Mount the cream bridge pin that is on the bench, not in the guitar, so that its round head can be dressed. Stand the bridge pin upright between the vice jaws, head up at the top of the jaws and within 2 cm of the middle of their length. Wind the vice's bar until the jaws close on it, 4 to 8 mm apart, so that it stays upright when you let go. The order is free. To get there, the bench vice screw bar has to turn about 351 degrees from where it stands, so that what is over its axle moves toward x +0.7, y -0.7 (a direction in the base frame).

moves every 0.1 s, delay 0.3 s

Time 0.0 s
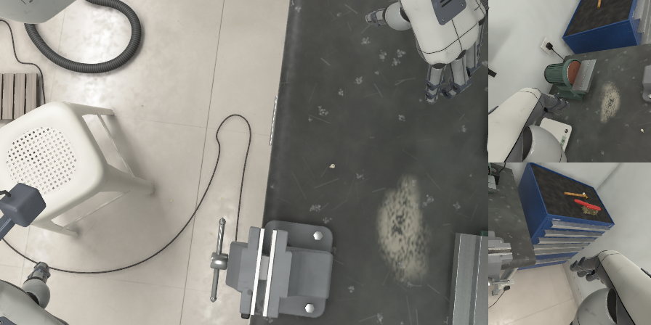C585 R447643218500600499561499421096t515488623i521606624m504606625r487607622l472604602e377635239 L543648293500600501439499579096t515512623i521394624m504394625r487393622l472396602e533636368

hold
Lm500502500
Li498500500m500519499r500511501l500502501
Li496500500m500544485r500542494l502524507
Li495500500m501554462r502563467l506554496
Lm502539457r503549448l507560468
Li498500500m502516471r502521458l505536455
Lm501504488l501510466
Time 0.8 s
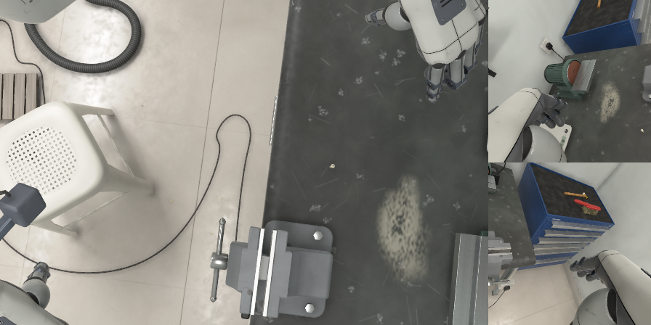C585 R447643218500600500561499421096t515488623i521606624m504606625r487607622l472604602e377635239 L543648293500600501439499579085t515512623i518395624m504430616r487425619l473413608e533636368

Lm500501494
Lm500500495r500500498l500498495
Rt507504501i500503499m500501500 Lm500500497r500500498l500499497
Rt537527501i501509496m500509499r500504499 Lr500500498l501500498
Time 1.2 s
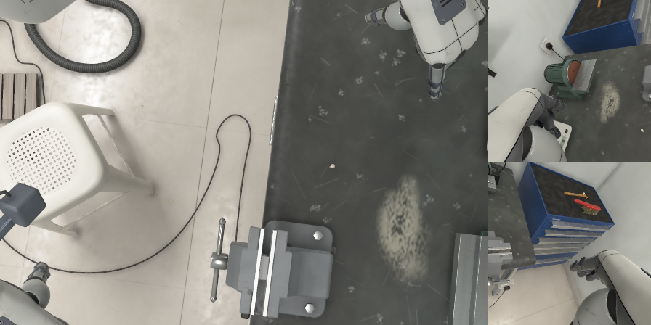C585 R447643218500600500561499421096t515488623i521606624m504606625r487607622l472604602e377635239 L543648293500600501439499579072t515512623i515395624m506456578r490461570l478462564e533636368

Rt557557487i503525486m500522495r499513495l497504497 Lr500500498
Rt548581466i505530479m500538483r497528485l494509493
Rt508585454i504527478m500534480r496530480l490516486
Rt485559465i503515485m501521484l491516485 Lr500499499
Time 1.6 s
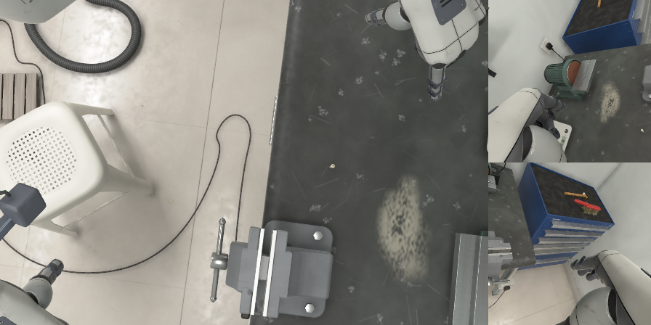C585 R447643218500600500561499421094t541503625i522611622m504613625r487609621l472605602e377635239 L543648293500600501439499579072t515512623i515394624m506456574r490461568l479461560e533636368

Rt481530481i501505495m501508492r498509492l495507493
Rt489509495i501503497m500501499l498502497
Rt496497506i501494506m500476517r500488510l499498501
Rt492489514i502485512m500419518r503439521l502474513
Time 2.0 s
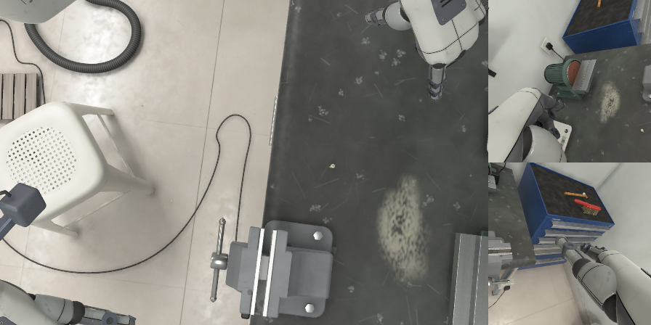C585 R447643218500600500561499421033t565597578i526640602m504651604r483641601l462619590e377635239 L543648293500600501439499579072t515512623i515394624m506456574r490460567l479461560e533636368

Rt484482516i503480515m501394478r506402492l511434504
Rt477483512i502478513m501423442r506416449l516424470
Rt482488506m501472447r503461440l511453450
Rt492494502i499491504l507487464
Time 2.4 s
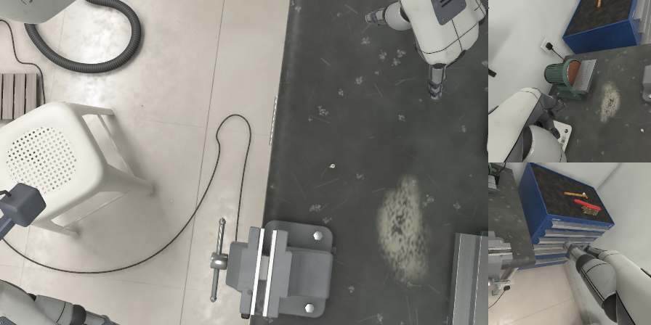C585 R447643218500600500561499421002t554594586i528629611m504592626r485600621l463600603e377635239 L543648293500600501439499579072t515512623i515394624m506456574r490460566l479461560e533636368

Rt498498500m500500493
Rt500498500l501501495
R500502500t500498500m500500499l500502497 L500502500
R500508500t499499500l500501498e500508500 L500508500e500508500
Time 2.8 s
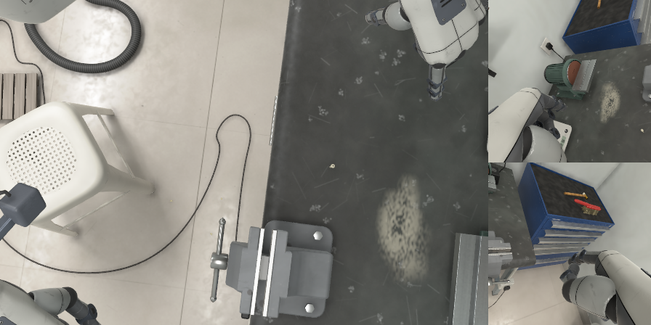C585 R447643218500600500561499421000t533580595i529611621m506540566r490538560l478536558e377635239 L543648293500600501439499579072t515512623i515394624m506456574r490460566l479461560e533636368

R500516500e500517500 L500516500e500516500
R500523500e499521500 L500523500e500521501
R500525500e498522501 L500525500e500523502
R500524500e499522500 L500524500e500523501
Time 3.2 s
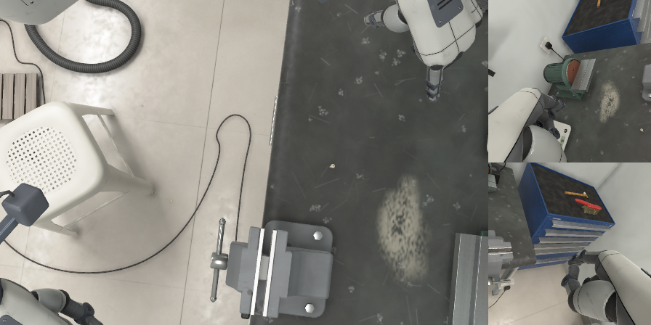C585 R447646218500600500561499421000t533578595i529610621m506540564r490538559l478538555e377637239 L543650293500600501439499579072t515512623i515394624m506456574r490460566l479461560e533637368

R500522500e500522500 L500522500e500522500
R500521500e500522500 L500522500e500522500
R500521500e500522500 L500521500e500521500
R500521500e500521500 L500521500e500521500
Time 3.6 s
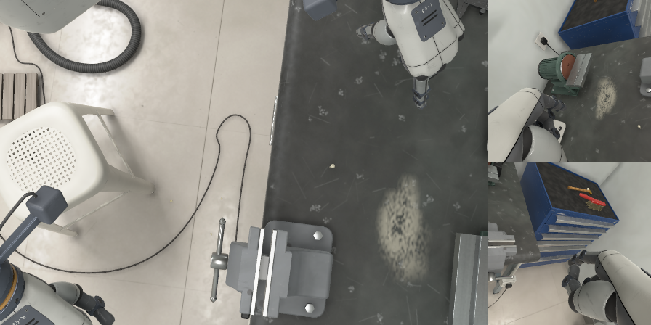C585 R447657218500600500561500421000t532578595i529610621m506540564r490538559l478537555e376646240 L543661293500600501439499579072t515512623i515394624m506456574r490460566l479461560e533647369

R500517500e501519500 L500518500e500520499
R500512500e503516499 L500513500e501517497
hold
R500501500
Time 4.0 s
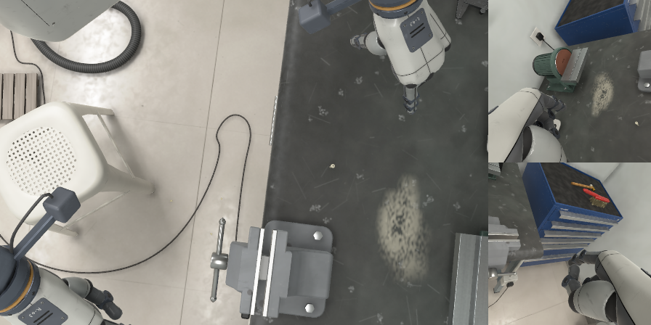C585 R447666218500600500561499421000t532578595i529610621m506540564r490538559l478537555e376656240 L544671293500600501439499579072t515512623i515394624m506456574r490460566l479461560e533657369

hold
hold
hold
R501515500499499496500 L502508494500502500500t500494502i500506502
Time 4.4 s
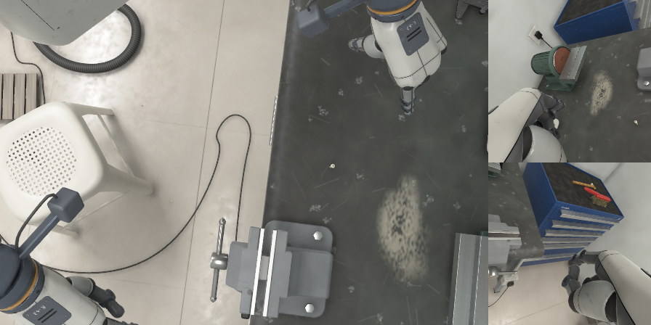C585 R447668218500600499561499421000t532578595i529610621m506540564r490538559l478537555e377660239 L543672293500600501439499579072t515512623i515394624m506456574r490460566l479461560e534661368

R503530499497498492500 L503516488500505500500t500488502i500511502
R504542497496497488500 L504523482500508500500t500489501i500512501
R505548497495497486500 L505527479500509500500t500490499i500511497
R505553498494497485500 L505530478499509500500t500492495i500510491
R506554498494496484500 L505531479499510500500t500490489i501513483
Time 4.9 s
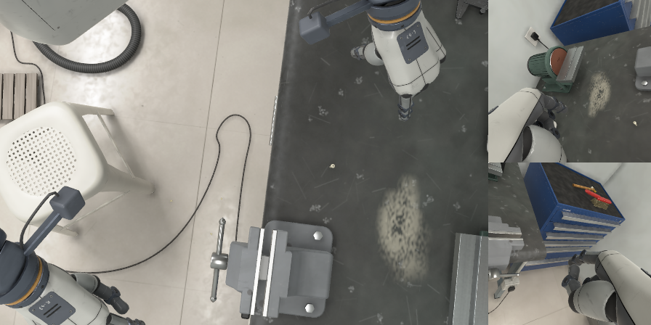C585 R448674218506600497562494422000t532578595i529610621m506540564r490538559l478537555e372664241 L544676290500600501442499581063t515506625i515401626m506457574r490460566l479461560e533662367

R507554498494496484500 L505531481499510499500t501489484i501510486
R506552498494496484500 L504531482499509499500t501490487i501509492
R505547499495497486500 L503529485500508500500t501488492i501509498
R506541500496497488500e499531516 L503525488500507500500t500490497i501512499
